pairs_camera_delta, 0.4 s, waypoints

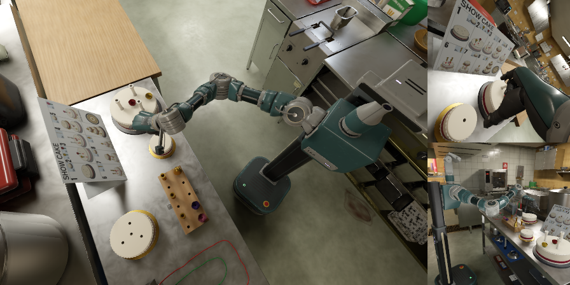R -286 -48 815, -24 16 96, -95 -23 -20, 71, tips 15 -13 123, 15 104 124, 6 43 74, -10 41 66, -21 39 59. Base. Camera 1822, 8 -40 -91

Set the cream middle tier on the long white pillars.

position x=+25 y=+74 z=-33 rotation rx=+16.5 ry=+3.1 rz=-20.1 thumb thumb_x=+0 thumb_y=+1 thumb_z=+0 index index_x=+0 index_y=+2 index_z=-1 middle middle_x=+0 middle_y=+0 middle_z=+0 ring ring_x=+0 ring_y=+0 ring_z=+0 little little_x=+0 little_y=+0 little_z=+0 | base forward=+0 left=+0 turn_left=+0.0
